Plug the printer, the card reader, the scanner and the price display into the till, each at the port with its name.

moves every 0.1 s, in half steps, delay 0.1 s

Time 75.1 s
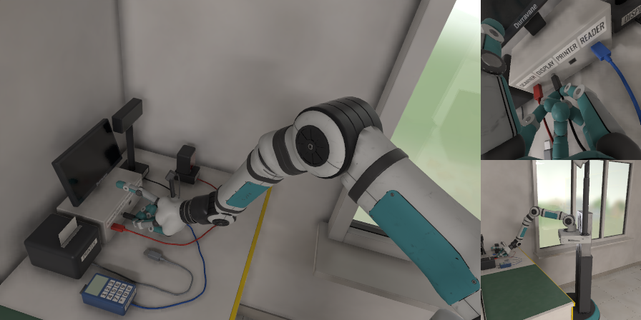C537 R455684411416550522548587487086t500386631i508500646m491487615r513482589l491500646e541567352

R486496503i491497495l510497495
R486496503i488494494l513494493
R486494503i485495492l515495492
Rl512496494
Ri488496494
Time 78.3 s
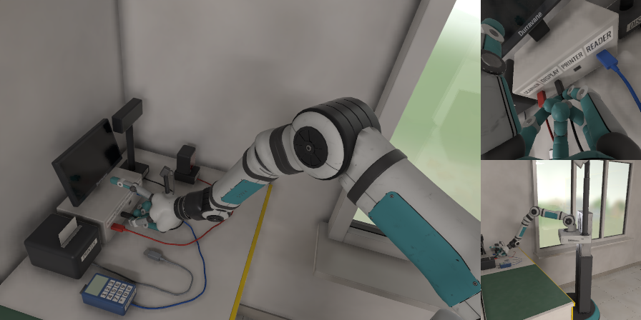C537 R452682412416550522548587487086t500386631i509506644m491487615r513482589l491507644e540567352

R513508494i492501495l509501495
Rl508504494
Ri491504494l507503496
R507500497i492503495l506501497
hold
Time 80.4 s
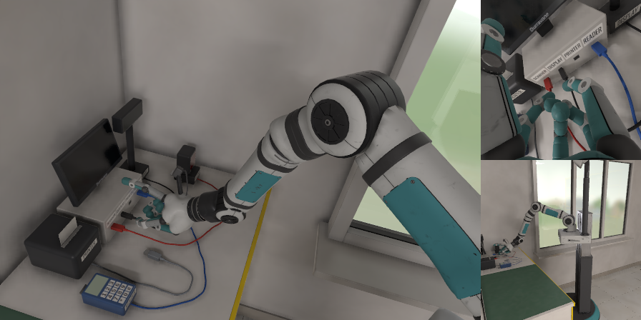C537 R465675403420554525552584484086t500386631i517494647m491487615r513482589l482495646e545550347

R569504430495510485500
R559510438497508486500
R538520458496504491500
R518526478498502496500
R506522494
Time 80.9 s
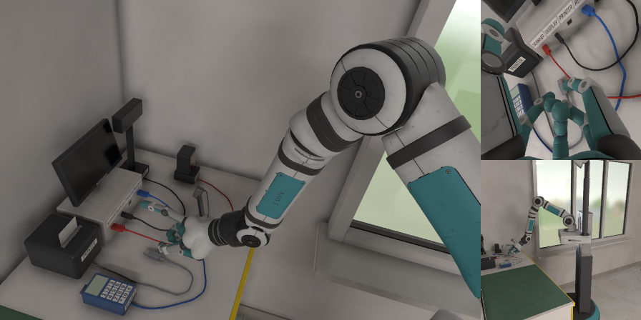C537 R479678388428563527559577477086t500386631i517494647m491487615r513482589l482495646e546543344

R501514498
hold
hold
R503498499
hold
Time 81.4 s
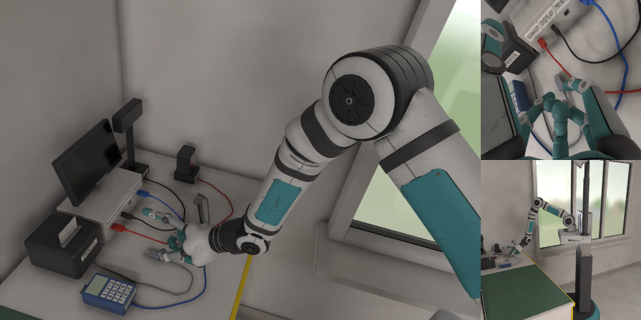C537 R479681388428564528559577477086t500386631i517494647m491487615r513482589l482495646e545545344

hold
hold
R491516495501498498500
R483536490
R486542492498498499500
R495534497
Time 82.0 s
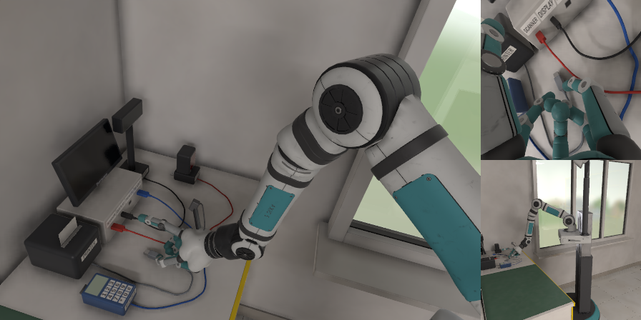C537 R477686386428564527560577478086t500386631i517494647m491487615r513482589l482495646e543548345

R501522498
R502512497
R503504499
R503502499
hold
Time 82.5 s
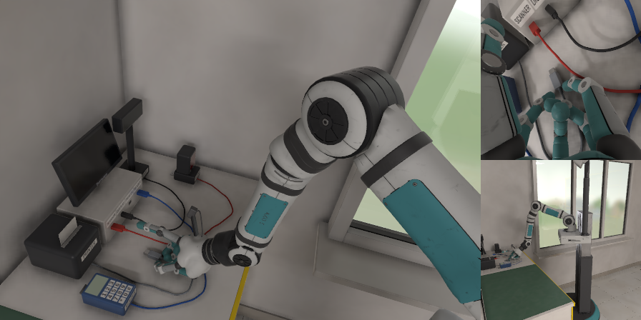C537 R476691386428564526560577478086t500386631i517494647m491487614r513482589l482495646e541553346

hold
Ri494502500l506502500
hold
Ri494502499l506502499
Ri493503498l506502499
Ri492503497l506502499
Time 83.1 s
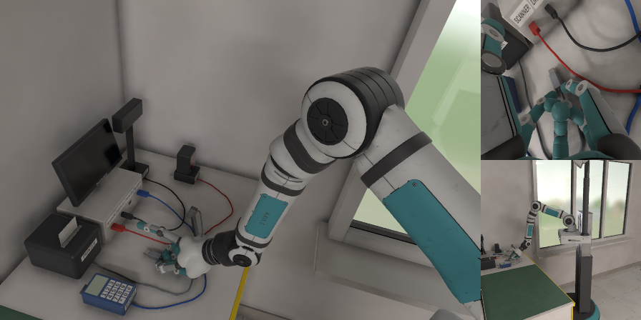C537 R476691386428564526560577478086t500386631i512496646m491487614r513482589l488496646e541554346

Ri493503497l506501499
Ri492503497l507501499
Ri491503496l508502497
hold
hold
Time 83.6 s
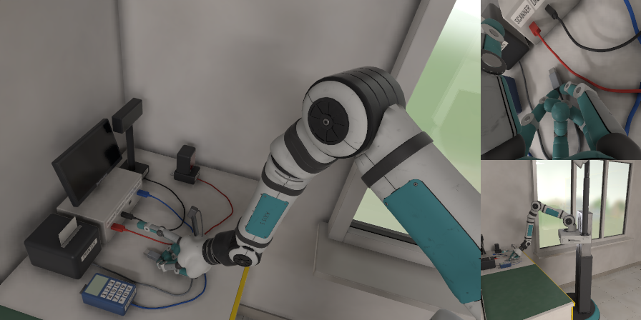C537 R477691386428564526560577478086t500386631i510497647m491487615r513482589l490497648e541553346

R500474500
R501448503i491502495
R498432515500498500500
R497434531500496500500
R492456563499496497500
